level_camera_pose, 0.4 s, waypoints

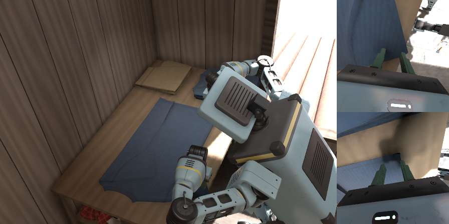R 146 1358 1501, 0 100 1, 90 0 -44, 40. L 31 1359 1000, -1 100 -1, 90 1 -44, 40. Base. Camera 1402, -5 67 74, 100 8 0
R537839625500600501590500456040 L508840500499600499590501456040 B500500500

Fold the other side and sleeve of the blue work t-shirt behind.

R536845626 L508845500499600499590501457040
